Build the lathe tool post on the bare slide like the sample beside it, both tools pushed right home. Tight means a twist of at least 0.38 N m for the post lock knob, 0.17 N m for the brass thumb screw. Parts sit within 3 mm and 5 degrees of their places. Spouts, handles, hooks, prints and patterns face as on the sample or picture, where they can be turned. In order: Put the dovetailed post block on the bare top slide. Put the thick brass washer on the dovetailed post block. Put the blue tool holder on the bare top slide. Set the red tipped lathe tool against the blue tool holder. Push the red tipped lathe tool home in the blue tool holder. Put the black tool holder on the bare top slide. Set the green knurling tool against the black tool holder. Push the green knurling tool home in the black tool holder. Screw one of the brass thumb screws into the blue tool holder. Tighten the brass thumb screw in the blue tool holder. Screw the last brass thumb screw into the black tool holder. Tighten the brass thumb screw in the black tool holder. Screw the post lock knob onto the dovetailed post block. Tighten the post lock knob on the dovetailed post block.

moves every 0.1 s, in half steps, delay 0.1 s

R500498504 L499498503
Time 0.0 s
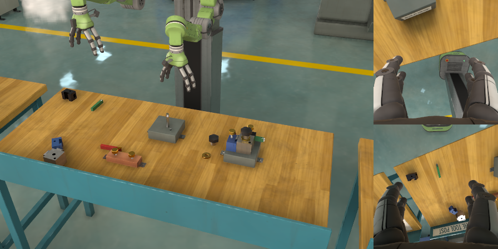C535 R386677646500600500580500440126t518426647i518574647m482574647r482426647e412638715 L482715636500600500420500560127t518574647i518426647m482426647r482574647e508680703

R500494504 L499494503
R499482503e498484497 L501482502e499486498
R499468503e498470497 L502468503e499470498
R500454504e499458498 L500454504e498458497
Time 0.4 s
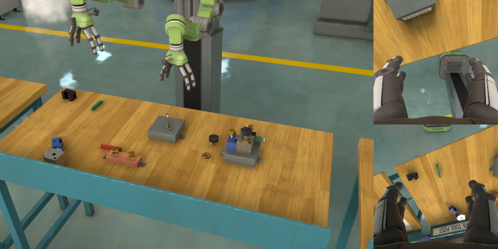C535 R386675646500600500580500440126t518426647i518574647m482574647r482426647e412636715 L482713635500600500420500560127t518574647i518426647m482426647r482574647e508679703

R501448506e499452498 L500448504e497456495
R500448504e499452498 L499448503e497456495
R499452503e498454497 L501452502e498456497
R499454503e498456497 L499454503e498456497
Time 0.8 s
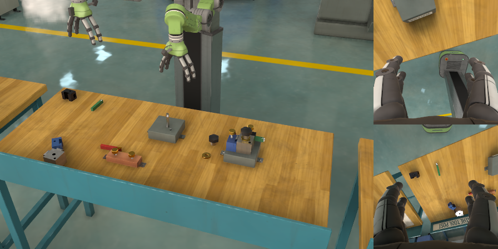C535 R386664646500600500580500440126t518426647i518574647m482574647r482426647e412626715 L482703636500600500420500560127t518574647i518426647m482426647r482574647e508669703

R499454503e499456498 L499454503e499456498
R500456504e499458498 L499456503e499456498
R500456504e499458498 L502456503e499458498
R500458504e499460498 L502458503e499458498
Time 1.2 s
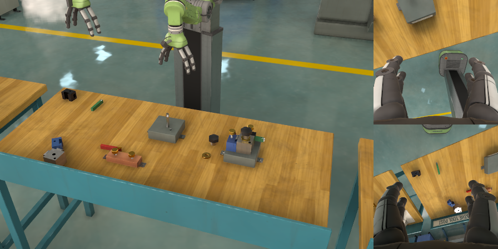C535 R386656646500600500580500440126t518426647i518574647m482574647r482426647e412617715 L482694636500600500420500560127t518574647i518426647m482426647r482574647e508659703

R500468504e499466498 L500468504e499464498
R500484504e499482498 L499482503e499480498
L499494503
hold
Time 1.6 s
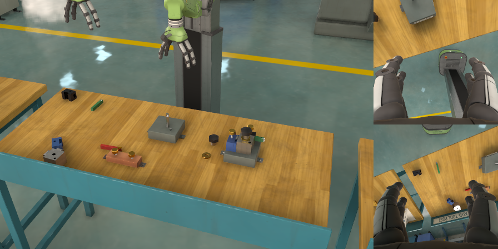C535 R386650646500600500580500440126t518426647i518574647m482574647r482426647e412610715 L482688636500600500420500560127t518574647i518426647m482426647r482574647e508652703

hold
hold
hold
hold
hold
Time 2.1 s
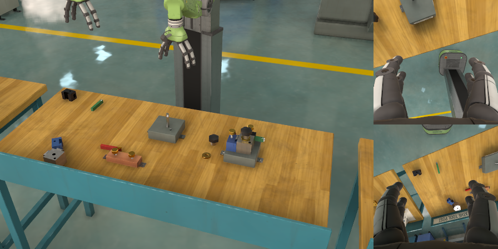C535 R386650646500600500580500440126t518426647i518574647m482574647r482426647e412610715 L482688636500600500420500560127t518574647i518426647m482426647r482574647e508652703

hold
hold
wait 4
R491510515t500501500i500499500m500499500r500501500 L488508510500508500500t500499500i500501500m500501500r500499500
R477526527500496500500t500507500i500494500m500494500r500506500 L472520520500518500500t500493500i500507500m500507500r500493500
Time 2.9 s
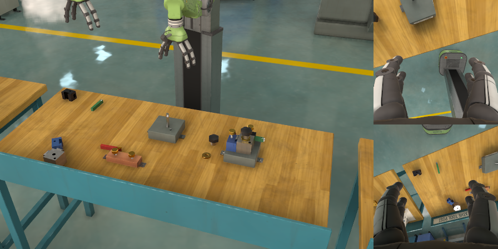C535 R386650646500600500580500440126t518426647i518574647m482574647r482426647e412610715 L482688636500600500420500560127t518574647i518426647m482426647r482574647e508652703

R460546542500490500500t500512500i500488500m500488500r500512500 L455530530500536500500t500488500i500512500m500512500r500488500
R449558551500484500500t500511500i500489500m500489500r500511500 L443540538500554500500t500489500i500511500m500511500r500489500
R442566558500480500500t500509499i500490499m500490499r500510499e488528519 L433546544498566501500t500491500i500511500m500511500r500489500e490536514
R441568560500478500500i500496500m500496500r500504500e488506522 L430548546499570503500t500494500i500511500m500511500r500489500e491526515
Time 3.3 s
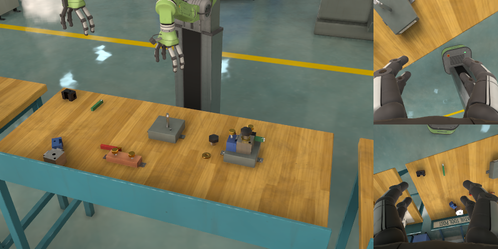C535 R377660654500600500585500447106t518439647i518561647m482561647r482439647e409618721 L472696642501600500442501582107t518561647i518439647m482439647r482561647e507658705

R441570563498478501500t500501500i500499500m500499500r500500499 L432546545501568502500t500495500i500511500m500511500r500489500e490516514
R442570562497478499500t500504502i500485501m500485501r500515501e489528528 L438540541500562500500t500495500i500511500m500511500r500489500e488514507
R441570560500478500500t500497500i500498500m500498500r500502500 L450530534500544500500t500493500i500511497m500511497r500489497
R440566559498478501500t500502500i500496500m500496500r500505500 L463514523499524503500t500492499i500511492m500511492r500489492
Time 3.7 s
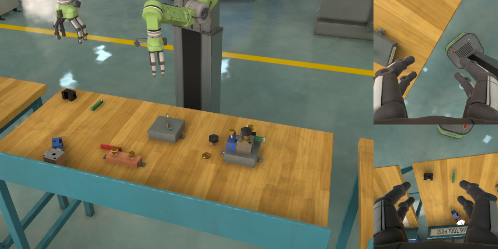C535 R365675667501600500592500462092t518443647i518552647m482552647r482448647e406623731 L458705651501600500486500599087t518554647i518452647m482452647r482548647e505662709

R443572559500478500500t500500499i500506499m500506499r500494499 L481508514t500492500i500512487m500512487r500488487
R442568558501478502500 L494500506t500491496i500512487m500512487r500488487
R443570559501478502500 Lt500491493i500511491m500511491r500489491
R443570559500480500500r500498500 Lt500491490i500509496m500509496r500491496
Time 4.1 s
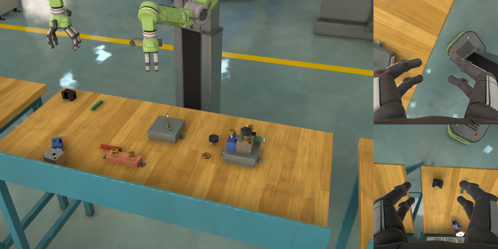C535 R353689678501600500597499476096t518443647i518555647m482555647r482445647e402631738 L454707653500600500492500600062t518544646i518467635m482467635r482533635e504664709

R443568559498480501500 L503498501500500500500t500489488i500503499m500503499r500497499
R442570558498478501500 Lt500490491i500503500m500503500r500497500
R442570558501478502500 Lt500492495
R442570558501478502500 Lt500495499i500501500m500501500r500499500
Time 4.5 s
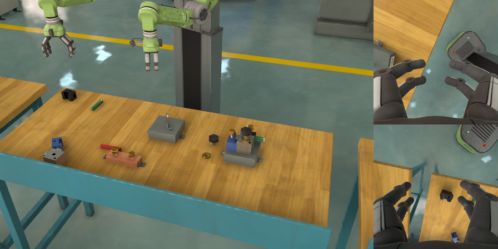C535 R341704690501600500600499491097t518443647i518556647m482556647r482443647e396638743 L454707653500600500492500600041t518530632i518474631m482474631r482526631e504664709

R445566556499480503500 Lt500500503i500509497m500509497r500491497
R451564550498482501500 Lt500498500i500501500m500501500r500499500
R462552541498488501500
R473536529 Li500496501m500496501r500504501
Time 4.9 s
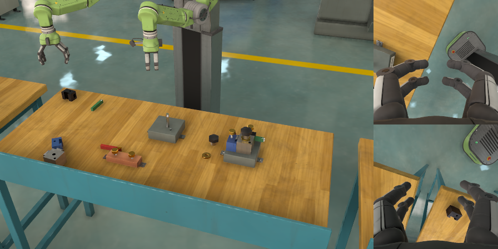C535 R329719701501600500600499506097t518443647i518556647m482556647r482443647e390643747 L454707653500600500492500600032t518527633i518479629m482479629r482521629e504664709

R486518516 Lt500499499
hold
R504498502501500502500
hold
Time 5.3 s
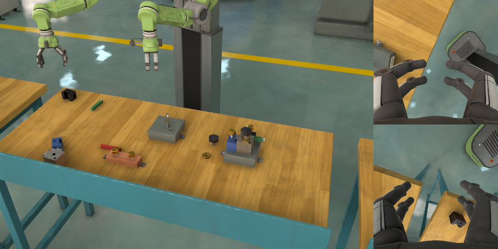C535 R325724705501600499600499508097t518443647i518556647m482556647r482443647e387645748 L454706653500600500492500600033t518525631i518476630m482476630r482524630e504664709

hold
R503498501
R503496501
L504498502
R506496501
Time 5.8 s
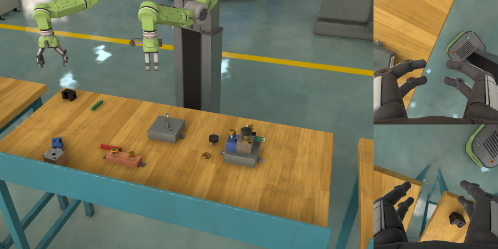C535 R325724705500600500600500509097t518443647i518556647m482556647r482443647e387645748 L454707653500600500492500600034t518525631i518475630m482475630r482525630e504664709

hold
hold
hold
B501501501
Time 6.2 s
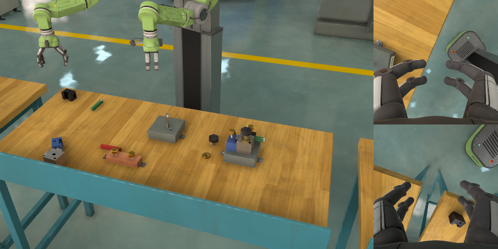C535 R325724705500600500600500509097t518443647i518556647m482556647r482443647e388645748 L455706653500600500492500600034t518525631i518475630m482475630r482525630e504664709

B506504503
B513509506
B520514509
B526519512
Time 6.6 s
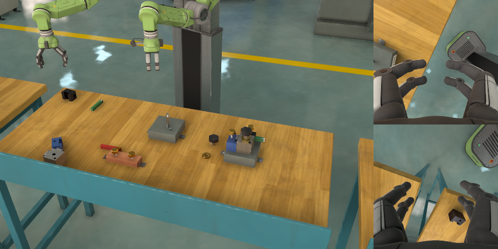C535 R326723700500600499600500510097t518443647i518556647m482556647r482443647e388645744 L456706650500600499491501600034t518525631i518475630m482475630r482525630e504664706

B531523515
B537528518
B542531520
B546534522
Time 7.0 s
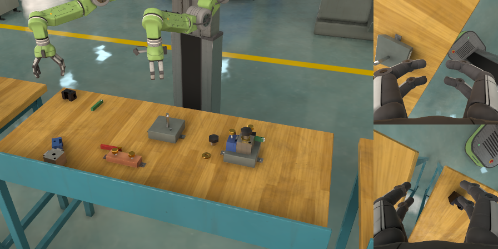C535 R329724674500600500599500514097t518443647i518556647m482556647r482443647e389645724 L461706630500600500486500599034t518525631i518475630m482475630r482525630e507664691

B549536523
B552539525
R503498501 B553541526
B554542527
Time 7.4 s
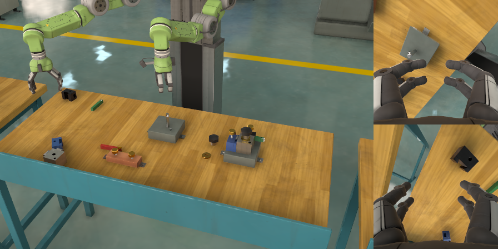C535 R335724642500600500598500520097t518443647i518556647m482556647r482443647e392645692 L470706606500600500480500598034t518525631i518475630m482475630r482525630e512664667

B555542527
B555541526
B553539525
B551538525
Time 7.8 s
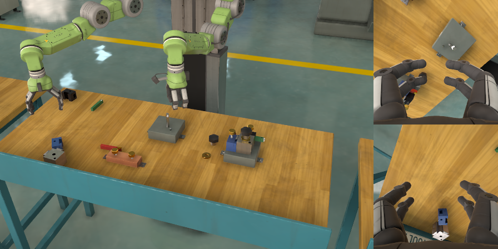C535 R348724596500600500596500529097t518443647i518556647m482556647r482443647e399645655 L485707571500600500472500596034t518525631i518475630m482475630r482525630e521664640

B548536524
B545533521
B541530519
B535526517
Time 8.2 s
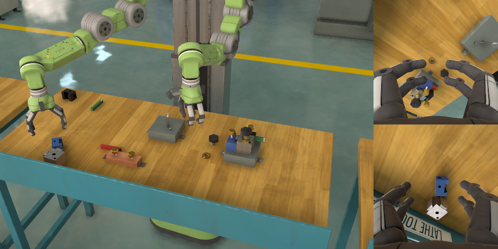C535 R360724562500600500594500535097t518443647i518556647m482556647r482443647e408645624 L499707547500600500466500594034t518525631i518475630m482475630r482525630e530664617

B530522515
B524517511
B518513508
B511508505
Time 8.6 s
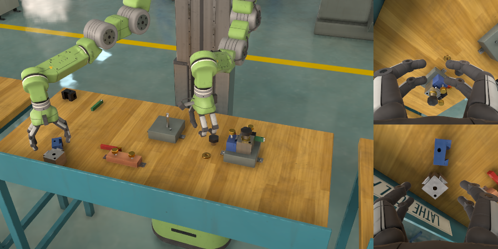C535 R369724542500600500592500539097t518443647i518556647m482556647r482443647e414645604 L508707532500600500462500592034t518525631i518475630m482475630r482525630e537664603

hold
hold
hold
R496516509t500507500i500494500m500494500r500506500e496514498
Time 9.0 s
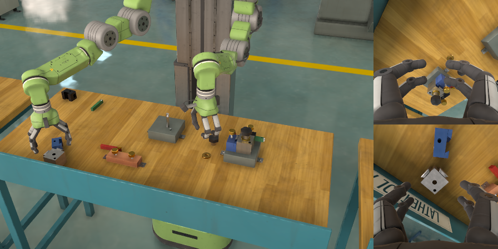C535 R370724539500600500592500540097t518443647i518556647m482556647r482443647e416645600 L509706531500600500461500592034t518525631i518475630m482475630r482525630e538664600

R495538510t500512500i500489500m500489500r500511500
R496554509t500503500i500498500m500498500r500502500
R496554505t500508500i500486500m500486500r500514500
R500552507500502500500t500495500i500498500m500498500r500503500
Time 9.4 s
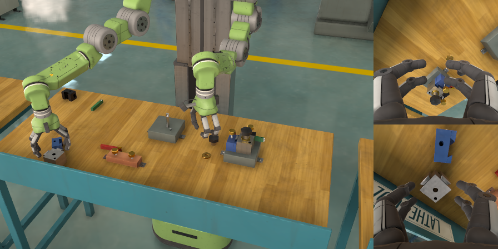C535 R368730541500600500592500539081t518452647i518549647m482549647r482450647e414649600 L509706531500600500461500592034t518525631i518475630m482475630r482525630e538664599

R501536506t500499500i500496500m500496500r500505500
R503520505t500501500
Rt500505500
Rt500507500i500490499m500490499r500510499
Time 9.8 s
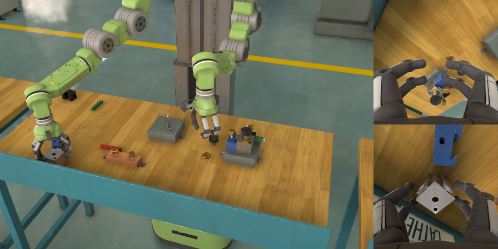C535 R368739542501600500592499539077t518452647i518545647m482545647r482455647e413652599 L509706531500600500461500592034t518525631i518475630m482475630r482525630e538664599

Rt500518498i500472495m500472495r500528495
Rt500503500i500497500m500497500r500503500
Rt500495500i500510501m500510501r500491501
Rt500493500i500513501m500513501r500490501
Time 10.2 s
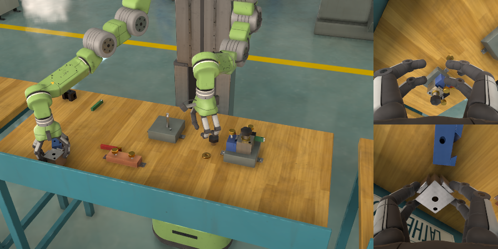C535 R368739541501600500592499539060t519461646i518536646m482536646r482462646e413652599 L509706530500600500461500592034t518525631i518475630m482475630r482525630e538664599

Rt500516497i500479496m500479496r500521496
R501500502t500533492i500454486m500454486r500545486
R501502502t500500501i500501500m500501500r500498500
R501504502t499509499i500486497m500485497r500516497
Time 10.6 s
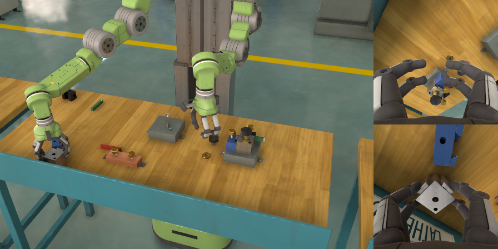C535 R368739541501600500592499539052t519465645i518533646m482534646r482465646e413652599 L509706531500600500461500592034t518525631i518475630m482475630r482525630e538664599

Rt499524494i500466489m500465489r500536489
R502504503t499537486i500450476m500449476r500552476
Ri500451477
hold
Rm500451477
R506492506
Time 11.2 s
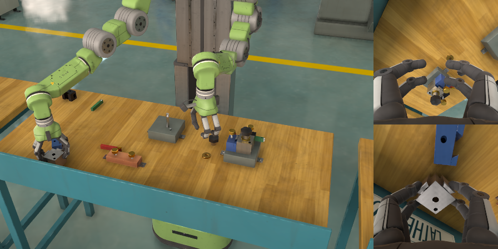C535 R368740541500600500592500539050t519466646i518533646m482534646r482466646e413652599 L509706530500600500461500592034t518525631i518475630m482475630r482525630e538664599

R510474505
R526450507
R550428511498498501500
R577424520
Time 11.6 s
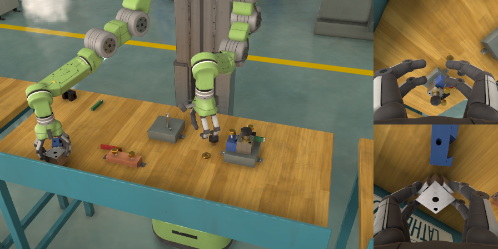C535 R370737542501600501592499539050t519466646i518533646m482534646r482466646e416652601 L508707530500600500461500592034t518525631i518475630m482475630r482525630e538664599

R593418524498498501500
R597422527500498500500
R599434526500496500500
R599450530
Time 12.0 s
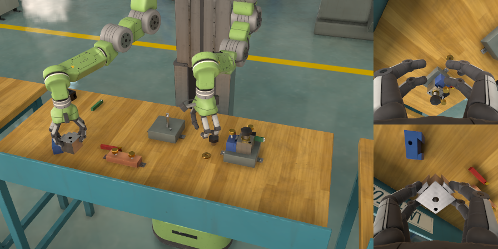C535 R388722547500600500592500540050t519467646i518533646m482534646r482466646e429652612 L509706531500600500461500592034t518525631i518475630m482475630r482525630e538664600

R599454530
R599458534499498498500
R602460538
R602464542502498499500
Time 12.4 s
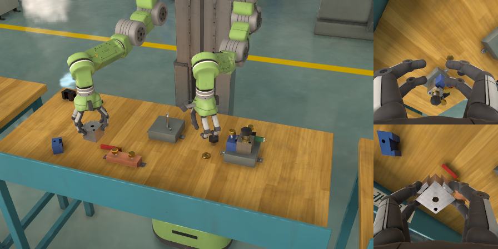C535 R408715553500600500591500542050t519466646i518533646m482534646r482466646e441652624 L509706530500600500461500592034t518525631i518475630m482475630r482525630e538664599

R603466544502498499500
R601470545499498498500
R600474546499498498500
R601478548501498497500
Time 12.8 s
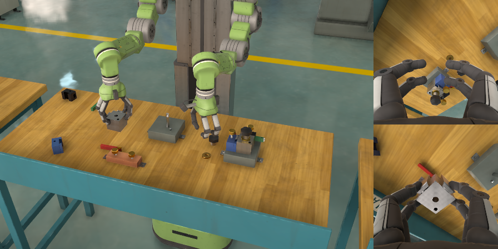C535 R429710563499600500590501543050t519467646i518533646m482534646r482466646e449655637 L509706531500600500461500592034t518525631i518475630m482475630r482525630e538664599

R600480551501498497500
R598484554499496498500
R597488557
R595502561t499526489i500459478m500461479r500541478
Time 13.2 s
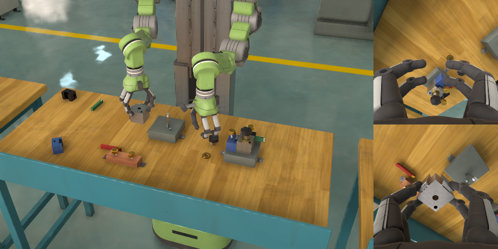C535 R447708571500600500590500544050t520467645i518533646m482533646r482466646e451657649 L509706530500600500461500592034t518525631i518475630m482475630r482525630e538664599

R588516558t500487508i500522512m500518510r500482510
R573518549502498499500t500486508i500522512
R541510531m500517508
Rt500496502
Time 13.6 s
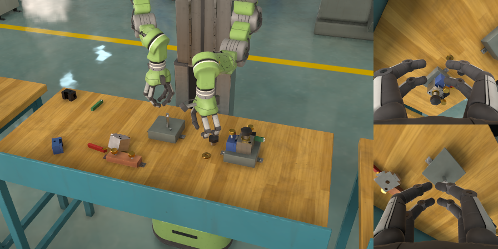C535 R468709584499600499589501546015t518483644i518513644m482514644r482485644e448659657 L509706531500600500461500592034t518525631i518475630m482475630r482525630e538664599

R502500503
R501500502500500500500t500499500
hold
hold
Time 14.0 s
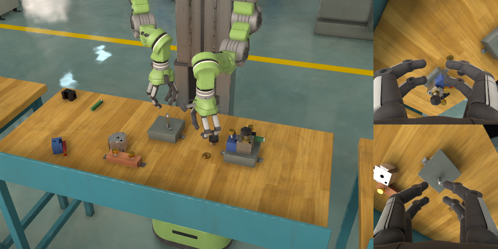C535 R469709585500600500589500546028t518478647i518522647m482522647r482477646e448659658 L509706530500600500461500592034t518525631i518475630m482475630r482525630e538664599

hold
R481498493504504502500t500496500i500504500m500504500r500496500
R459500483509508504500t500491500i500510500m500510500r500490500e514502473
R437504471515514505500t500486500i500515500m500515500r500486500e518508453
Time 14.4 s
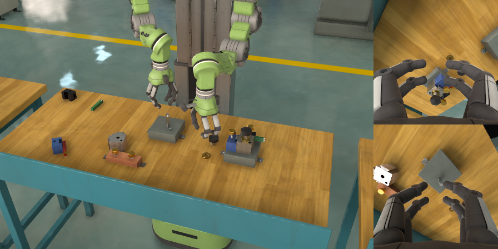C535 R468709585499600501589501545031t518476646i518523647m482523647r482476646e448659657 L509706531500600500461500592034t518525631i518475630m482475630r482525630e538664599

R424508462519516507500t500483500i500517500m500517500r500483500e515512434 Le500500500
R420512458522518510500t500482500i500518500m500518500r500482500e509504421
R418518459524520511500t500485500i500516500m500516500r500484500e502492416
R419524461525522510500e493486410
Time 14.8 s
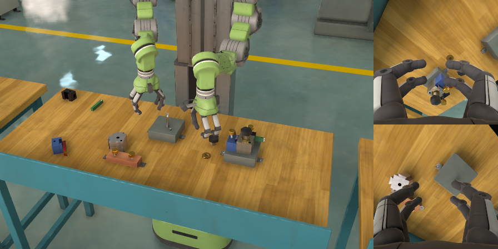C535 R453711578495599515594499535069t518457647i518542647m482542647r482458647e451660645 L509706531500600500461500592034t518525631i518475630m482475630r482525630e538664599

R422530462527524509500
R428534465529524508500
R435536468529524508500
R445538473528524506500
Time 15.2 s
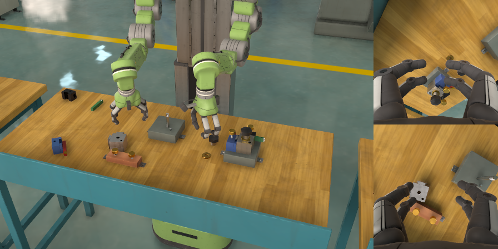C535 R438716571494594533598499520088t518448647i518552647m482552647r482448647e449657624 L509706530500600500461500592034t518525631i518475630m482475630r482525630e538664599

R455538477529524505500
R465536482528522504500
R474532488527522502500
R484524493522520501500
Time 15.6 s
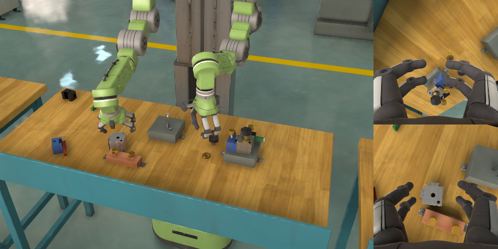C535 R426725565500583556600499501088t518448647i518552647m482552647r482448647e442655603 L509706530500600500461500592034t518525631i518475630m482475630r482525630e538664599

R493516497516514499500
R500508500507508500500
hold
R501498502498500501500
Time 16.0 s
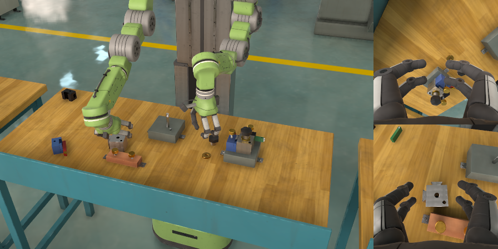C535 R424729564507574567599500490088t518448647i518552647m482552647r482448647e437654592 L509706530500600500461500592034t518525631i518475630m482475630r482525630e538664600

hold
hold
R499498503
hold
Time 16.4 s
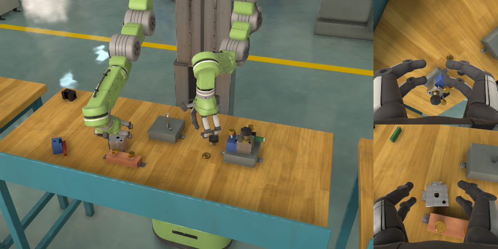C535 R424729564507574566599500489088t518448647i518552647m482552647r482448647e437654592 L509706531500600500461500592034t518525631i518475630m482475630r482525630e538664599

R499506503t500505500i500496500m500496500r500504500
R499516503
R499532503t500502500i500501500m500501500r500501500
R499546503t500507500i500492500m500492500r500509500
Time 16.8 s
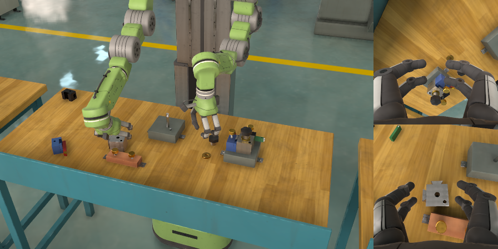C535 R424730564507574566599500489082t518451647i518549647m482549647r482451647e437656592 L509706530500600500461500592034t518525631i518475630m482475630r482525630e538664599

R501546502t500499500i500498500m500498500r500501500e498526489
R501538502t500504500i500491500m500491500r500510500
R501524502t500498500i500502500m500502500r500497500
R501510502r500497500
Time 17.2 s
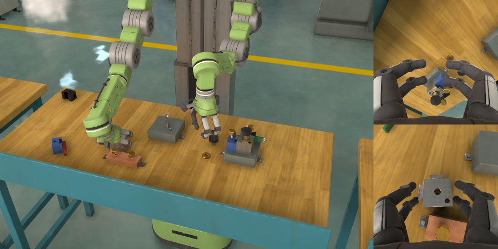C535 R424740564507574567599500489075t518454647i518545647m482545647r482456647e437661591 L509706530500600500461500592034t518525631i518475630m482475630r482525630e538664599

hold
hold
hold
hold
